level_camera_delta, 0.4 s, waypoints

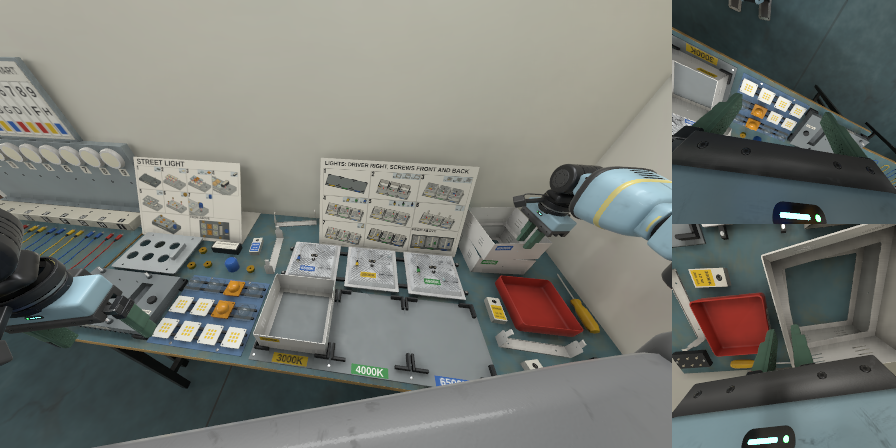R 561 481 459, -1 100 0, -1 0 100, 20. L -368 372 150, 0 100 1, -99 0 -13, 110. Base. Head -8 42. Camera 638, 0 67 74, 100 0 0

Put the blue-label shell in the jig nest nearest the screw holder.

R501528500500499500500 L500500500 B500500500 E499499
